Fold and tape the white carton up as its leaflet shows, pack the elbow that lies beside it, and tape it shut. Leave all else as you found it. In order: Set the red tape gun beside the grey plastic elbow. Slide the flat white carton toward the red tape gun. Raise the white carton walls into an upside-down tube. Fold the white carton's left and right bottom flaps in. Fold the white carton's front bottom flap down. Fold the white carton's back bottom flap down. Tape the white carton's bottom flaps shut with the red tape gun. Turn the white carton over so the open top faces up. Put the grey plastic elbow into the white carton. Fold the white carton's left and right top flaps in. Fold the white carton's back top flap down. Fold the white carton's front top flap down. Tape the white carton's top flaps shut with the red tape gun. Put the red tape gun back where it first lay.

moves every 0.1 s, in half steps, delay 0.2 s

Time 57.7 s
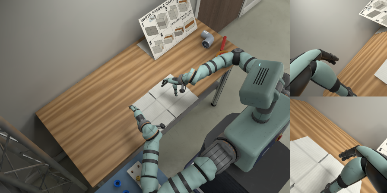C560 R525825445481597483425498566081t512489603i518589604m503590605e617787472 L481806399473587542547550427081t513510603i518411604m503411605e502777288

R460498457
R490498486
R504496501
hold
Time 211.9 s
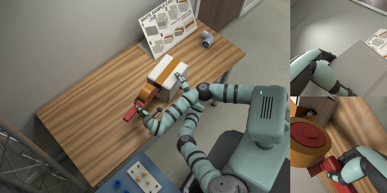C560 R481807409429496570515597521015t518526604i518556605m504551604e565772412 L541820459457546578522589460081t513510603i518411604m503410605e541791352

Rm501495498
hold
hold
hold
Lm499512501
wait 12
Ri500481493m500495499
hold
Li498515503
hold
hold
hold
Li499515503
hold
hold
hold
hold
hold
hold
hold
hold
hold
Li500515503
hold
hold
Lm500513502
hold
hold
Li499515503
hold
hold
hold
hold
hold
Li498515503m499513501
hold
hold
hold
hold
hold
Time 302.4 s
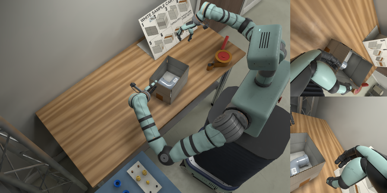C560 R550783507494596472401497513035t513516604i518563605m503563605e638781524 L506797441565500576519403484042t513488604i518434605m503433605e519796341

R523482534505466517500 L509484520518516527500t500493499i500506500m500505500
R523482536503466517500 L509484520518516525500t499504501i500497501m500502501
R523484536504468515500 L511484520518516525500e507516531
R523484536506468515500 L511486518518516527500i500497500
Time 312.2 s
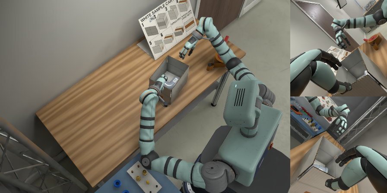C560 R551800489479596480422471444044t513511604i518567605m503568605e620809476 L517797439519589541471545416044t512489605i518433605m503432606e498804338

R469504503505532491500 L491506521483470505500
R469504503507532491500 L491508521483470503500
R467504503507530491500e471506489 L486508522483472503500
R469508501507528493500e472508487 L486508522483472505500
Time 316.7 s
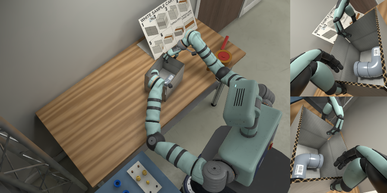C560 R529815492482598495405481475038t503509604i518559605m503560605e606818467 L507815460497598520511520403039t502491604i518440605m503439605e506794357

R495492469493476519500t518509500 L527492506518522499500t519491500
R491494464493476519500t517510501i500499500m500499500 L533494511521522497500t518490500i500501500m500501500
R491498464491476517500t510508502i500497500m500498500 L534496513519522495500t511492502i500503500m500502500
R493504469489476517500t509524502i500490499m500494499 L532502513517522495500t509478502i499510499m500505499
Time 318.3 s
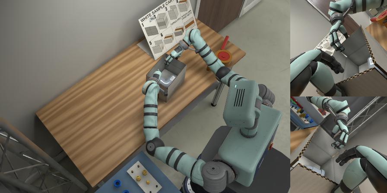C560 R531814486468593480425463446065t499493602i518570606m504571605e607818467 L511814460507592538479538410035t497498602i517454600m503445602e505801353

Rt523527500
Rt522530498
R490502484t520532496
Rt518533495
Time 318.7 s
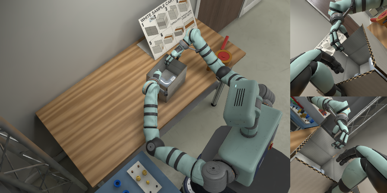C560 R531813486468593481425463445066t507493603i517571605m504571605e607817467 L512814460507592538479538410035t496498602i517454600m503445602e505801353

Rt515533495 Lt518463497
hold
Rt510532494
Rt509532494
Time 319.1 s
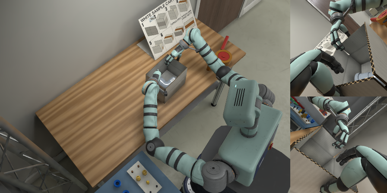C560 R531814487469593480425463445061t516498604i517571605m504571605e607817468 L511814460507592538479538410036t492499601i517454600m503445602e505801353

Rt508533494
Rt508534494
Rt507535494
hold
Rt506536493
Rt506537493
Rt506538493
Rt507538493
Rt507539493
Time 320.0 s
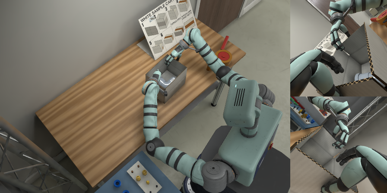C560 R531814487469593480425463445060t514499604i517571605m504571605e607817468 L511814460507592538479538410036t491499601i517454600m503445602e505801353

Rt507540492
hold
Rt507541492
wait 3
Rt508540492
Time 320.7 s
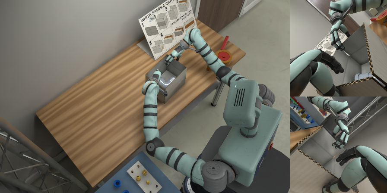C560 R531814486469593480425463445059t512499604i517571605m504571605e607817467 L511814460507592538479538410037t491499601i517454600m503445602e505801353

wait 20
Rt509540492
hold
hold
hold
hold
hold
R491500491t505519500i500498500m500499500 L514496502t519463498
R497500495t503518500i500493500m500496500 L511496496t519471502i500493503m500495502
R500500500t502526499i500486499m500493499 L505496493t518485503i501482504m500488502
R503500505t503535496i500482497m500491498 L502498490t515495503i501477504m500485502
R505500509t504531497i500489498m500494499 L498498488t514495502
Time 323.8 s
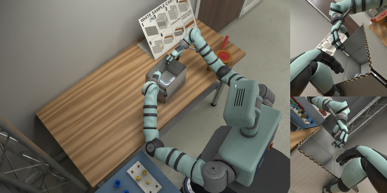C560 R532814487468593480425462445058t511499604i517569605m504570605e607817468 L511814459507592538479539410035t493496601i517453601m503444603e504802352

R507494507t504500500i500503501m500501501 L496494485t514497502i500499501m500500501
R506468503t504498500i500512502 L498470490t511488501i500511499m500506500
R502442498e488470510 L499444492t507476499i499519497m500511499
R504432499t502501500e486462512 L499432492t504466494i499522494m500512497
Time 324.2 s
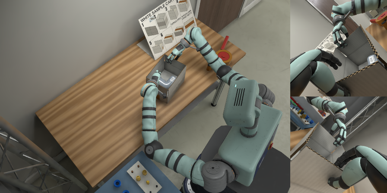C560 R533814490467592478425461446030t511516604i517555604m504563604e608816468 L510814457508592539479540411054t506498604i518432605m503431605e503802349

R504434499t502503500 L501436494t501497500i500491501m500497500
R502458498t502506500 L503458496
Rt503509500 Lt502510501
Rt502508500 Lt502506500
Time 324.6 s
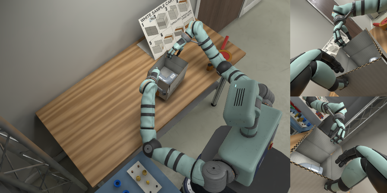C560 R534801490467592478426461446047t512506604i517565605m504565605e607809472 L509801456508592539479540411020t512478604i517451603m503442604e501795350

R501496496t501506500 L501496496
Rt499501500 Lt500499500
Rt499498500 L501496496
Lt499498500
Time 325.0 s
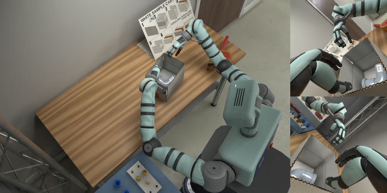C560 R533800490467592478426460446038t514515604i517565605m504565605e607808472 L509800456509592539479540411042t514489604i518435605m503434605e501794350

R499496496t499502500i500497500m500497500 L504498499t499497500i500503500m500502500
R485500490502504498500t499509500i500492500m500492500 L519500505496498499500t500492500i500508500m500508500
R474504482503506494500t499512500i500488500m500488500 L537502512494494501500t500488500i500512500m500511500
R471504479503508492500t500511500i500488500m500488500 L546502515492492501500t500489500i500512500m500511500
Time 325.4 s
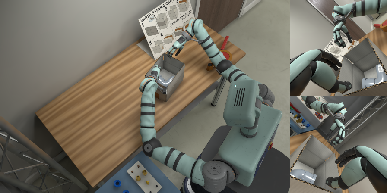C560 R533800490467592478426460446038t513514604i517565605m504565605e607808472 L510800456509592539479540411040t513487604i518435605m503435605e501794350

R469504479503508492500t500503500i500497500m500499500 L546502517492492501500t500489500i500506500m500510500
R469506477503508492500t501513496i500492497m500496498 L546502517492494501500t500497500i500506500m500505500
R469506479503508492500t500503500i500496500m500496500 L544504515492494501500t500496500m500504500
R473508482503508494500t500502501 L541506512492492501500t500497499i500503499m500501500
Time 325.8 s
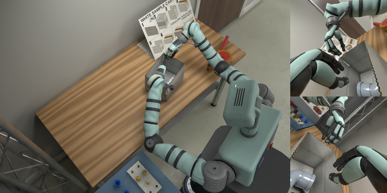C560 R527802487471594482421465450015t513526605i517553605m504553605e603808470 L518801460507594534483535408014t513475605i518448605m503447605e504792355

R476514482503508494500t500497501i500502501m500501501 L535512511494492499500t501489497i500507498m500503499
R484522485t501513496i500492497m500496498 L525520508496496499500t500499500i500501500m500501500
R492532489t500501500i500499500m500499500e491522482 L516530502t500495498i500504499m500502499
R497538491t500498501e495528483 L510538498t499503502i500497501m500499501
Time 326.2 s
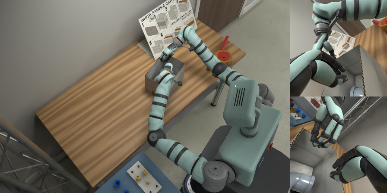C560 R521805483475596485416471454008t513530604i517549605m504550605e600809468 L527804464505596529488529405004t513469604i518453605m503451605e507790360

R501538494e500526486 L507540495t499503501
R503524494 L514524488
R505506493 L525506480
R507498493 L530498474
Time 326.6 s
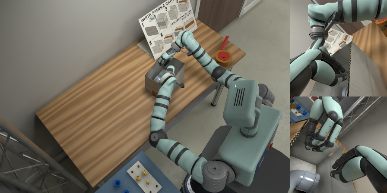C560 R520813482475596485416471454005t513531604i517548605m504549605e599815465 L530812464505596528489528405004t513469604i518453605m503451605e509795361

R507496493 L530498474
R507498493 L530498476
L530498478
R493498503 L525498482t501500500
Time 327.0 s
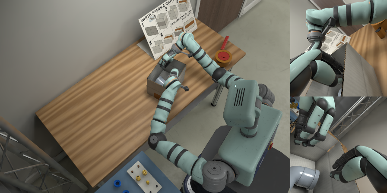C560 R521815481475596486416471454006t513530604i517548605m504549605e601817464 L535813460505596528489528405006t512470604i518452605m503451606e508797358

R480496511 L521498483
R475496514 L517498484
R475496514 L517496484
R475494514m499500500 L519496483t501502501
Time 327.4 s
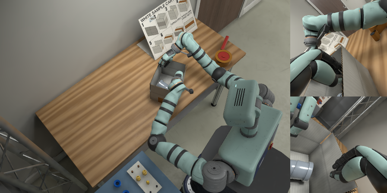C560 R519815482475596485416471454006t513530604i517548605m504549605e599815464 L541814457505596528489528405005t512469604i518452605m503451606e507798357

R475496514 L519496483
R476496512 L521496485t502503501
R478496513 L521496485t503503501
R487496508m499503501 L514498488t503504501
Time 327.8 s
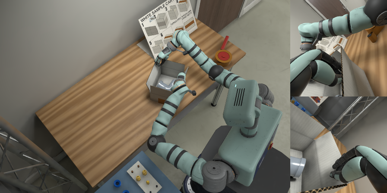C560 R513815486475596485416471454005t513530604i517548605m504547604e594810464 L544814454504596528489528405005t511468604i518451606m503451606e507799356

R500496498m499504502 L505498497t503504501
R523494483m499505502 L484494512t503504501
R545494469m500505503 L464492525t503504501i500502499
R554496462m500504502 L453494529
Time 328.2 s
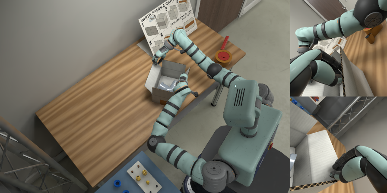C560 R511815488475596485416471454004t513530605i517548605m503546604e592806464 L546814453505596528489528405006t512469604i518450606m503451606e507799356

R553496462 L455492529t500501500
R534496475m500499499e521522497 L471492518t499498499i500499500
Rm500498499e501506496 Lt498498499
hold
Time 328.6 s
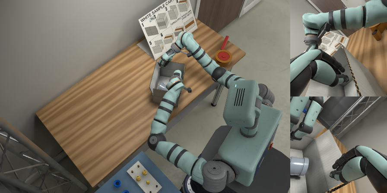C560 R521814481475596486416471454007t513530605i517548605m503551607e601816465 L537813459505596527489528405008t515472605i518452605m503451606e507797358

R501496494 Lt499499500
hold
R502492498 L503494496
R502474498 L501474496
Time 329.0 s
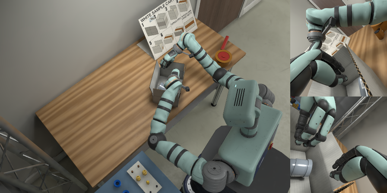C560 R522814480475596486416471454006t513530605i517548605m503549606e602817464 L536813460505596528489528405007t513470604i518451605m503451606e507796358

R502454498 L499454496
R502446498 L501446496
R504448499t500497500i500503500m500502500 L497448491502502500500t500503500i500497501m500497500
R514466504497490506500t500492500i500509500m500508500 L483466467510506498500t500509500i500492501m500492500
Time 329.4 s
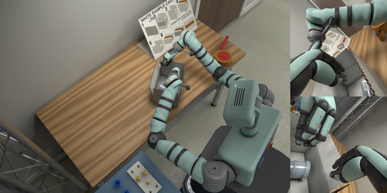C560 R522809481475596486416471454006t513530605i517548605m503549606e601814466 L536808460505596528489528405006t513470605i518451605m503451606e507793359

R521484511493480509500t500487500i500514500m500513500 L469488440521512495500t500514500i500487500m500487500
R524494516492476511500t500488500i500512500m501511500 L462498429525514494500i500489500m500489500
R526494516492476511500 L460498429525514494500e475562415
R528494514492476511500m500503500 L462498429525514494500i500497500e483560416
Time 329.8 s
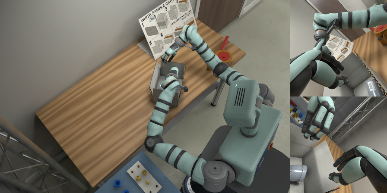C560 R525802482473594481421467449021t513523605i517556605m503556606e602809469 L533801454507593535485536408021t513477605i518444606m503444606e502794352

R526498514494478511500 L466502434525514496500
R515518506497486508500 L478522460514510498500
R504536499 L494540487504504499500
R501546496e492526485 L502548498
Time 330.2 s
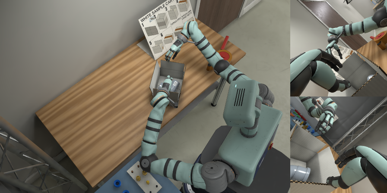C560 R530802486469590471434457438035t513516605i517563605m503563606e603806471 L524801439515585551478553419034t513484605i518437606m503437606e497806333

R501544496500500498500 L502544500
R501526496 L502526498
hold
hold
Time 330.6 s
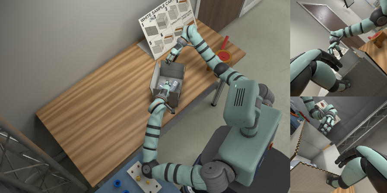C560 R531811486469590469436456437035t513516605i517563605m503563606e603812469 L523811438516583553476555420035t513484605i518437606m503437606e500813330

hold
R499496484 L504496513
R494496471 L508496526
R493498469 L510498528
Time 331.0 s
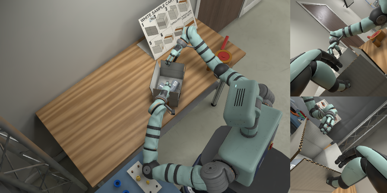C560 R531813486469590469436457437035t513516605i517563605m503563606e603812468 L524812438516583553476555420035t513484605i518437606m503437606e500814329

R495498469 L508500524
R497498479t501503500 L506498515
Lt500496500
Rt503506500
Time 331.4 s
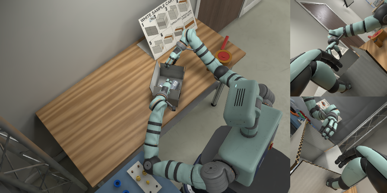C560 R529812480469590470436457437039t511512605i517563605m503563606e603815467 L525812444517584552476555420038t513487605i518437606m503437606e501813335

R501498496t504507500 Lt500494500
L502500500t500493500
R503500492497498504500t505508499 L501500508502504500500t500492499
R507500491495496505500t505508499 L497500518504508499500
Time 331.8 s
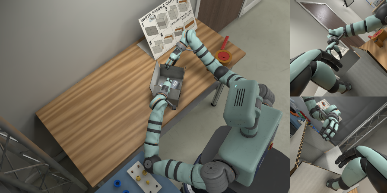C560 R529813479469590470436457437039t510512605i517563605m503563606e603816466 L525812445516584552476555420039t512488605i518437606m503437606e502813336

R511500494495496505500 L496502526504510499500t500492499
R515502494495496503500t505508499 L495502532502510500500t500491499
R517502497495496503500t505508499 L495500532502508500500t500490499
R516502499495496503500 L493502531502508500500
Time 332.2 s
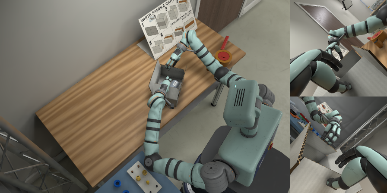C560 R530813479468589467438454436037t511514604i518563605m503563606e605817466 L524813448519583552473556422038t513488605i518437606m503437606e503812339

R514504498495496503500 L493504531502508500500t500493499
R512504498495496503500t504504500 L495504532504508499500
R507508495495496505500 L498504528504510499500t499498500
R504510490493494507500t503500500 L503508523502512500500t499502500
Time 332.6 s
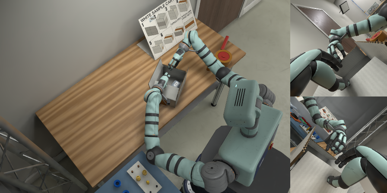C560 R534814479467587464442451436032t513519604i517563605m503563606e607818466 L523814456523583551467556424031t514480604i518437606m503437606e505811346

R500510488491492507500t498496501 L508512515504516501500t499505501
R496514485491492509500t497495501 L513516510504520499500t500506501
R492518485493492507500t496495501 L511518508504516499500
R494520487495494503500 L509520505502510500500
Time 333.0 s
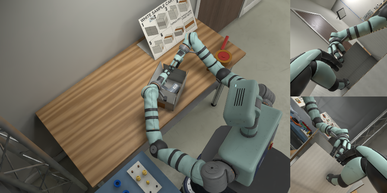C560 R534817477465583457447445436031t516520604i517563605m503563606e607820465 L523816461529581550460558429030t513480604i518437606m503437606e510810354

R496522489498498502500t498497500 L508520503500506500500
R496522489 L508522503500502500500m500497500
R497524491m500505500 L506524501m500494501
R497518493t500501499m500507501 L502520498m500491502
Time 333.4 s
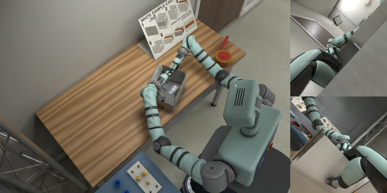C560 R533821475463580452452440436034t512515605i517563605m503559605e606822463 L525821463534580549454560434032t513484605i518437606m503442605e514811358

R498486498t501502500m500510502e490494500 L501486496m500490502
R502452502m500511502e490480511 L499450494m500490502
R506430503m500511502e493470519 L497430491
R508428501 L498428488m500492501
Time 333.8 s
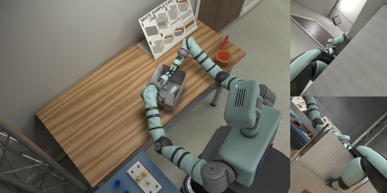C560 R533823475463580452451440437035t512514604i518564605m503558604e606823463 L525823463534581549454559434033t513484605i518437606m503441605e515812358

R506454499m500506501 L500452490
R502482498
Rm501500500 Lm500499500
Rm500499500 Lm500501500
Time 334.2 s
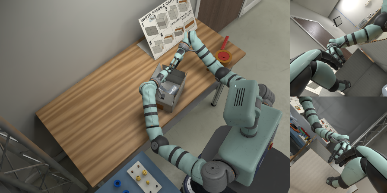C560 R534811476463580453451440436038t512516605i517563605m503568606e606818466 L524810462534580549454559434037t513484605i518437606m503432606e511807357

Rm500498500 L503496496m500502500
Rm500497500 L507490493m500503500
Rm500496499 L511486494m500504500
L513486494
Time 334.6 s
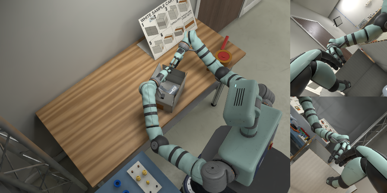C560 R534811477464580452451440436038t513516605i517563605m504568606e606818466 L524810462534580549454559434037t513484605i518437606m503433606e511807357

L511484492
Rm500499500 L508478489
L504472488
L502468486
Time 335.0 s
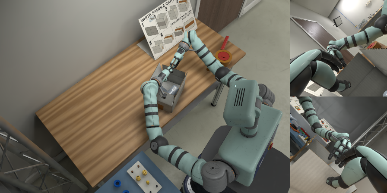C560 R534811477463580452451440436036t513516605i517563605m504564605e606818466 L527808461534580549454559434035t513484605i518437606m504436606e510806356

L502470486
L502480490
hold
hold
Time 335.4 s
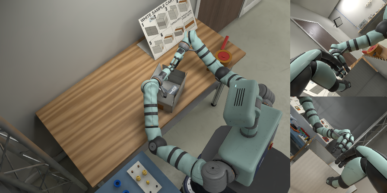C560 R534811477463580453451440436036t513515605i517563605m504563605e606818466 L527802459534580549454559434035t513484605i518437606m504436606e508804355

hold
R501498496 L485496467500494500500
R499500494502500498500 L469498437500488500500
R497500491 L463498425498488500500
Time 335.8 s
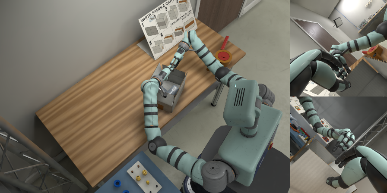C560 R534811477463580452451440436036t513515605i517563605m504563605e606818466 L527801458534580549455559434035t513484605i518437606m504436606e508804355

R497500493 L463498425498488502500
R499500496502500498500 L465500428498488502500
R501500496 L468502432498488500500e477504430
R501500496502502498500 L480518458
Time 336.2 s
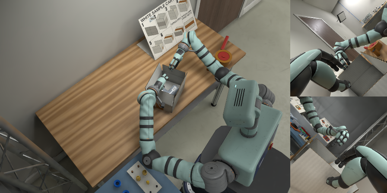C560 R533812476464581453451441436035t513515605i517563605m504563605e605818466 L518802443527581552461558429035t513484605i518437606m503436606e500807340

R499500496 L494538485
L502546498
R501498496 L504544503
R500496490 L507530509
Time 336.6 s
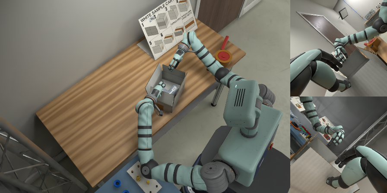C560 R533812476465582455450443435035t513515605i517563605m504563605e605818466 L515808436525581552464558427035t513484605i518437606m504436606e498811329

R496496485 L510514514
R493498479 L512508516
R492500474 L511508518
R490502474 L509510518
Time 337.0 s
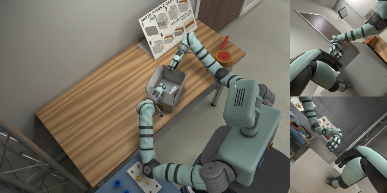C560 R532812474465582455450443435036t512515605i517563605m504563605e605819465 L516814438526582552464558427035t513485605i518437606m504436606e501815330

R490506474 L510512516
R490510474 L508512511
R490514476t502503499 L507510507t499499499m500500499
R488518476t502504499 L505510505t499498499
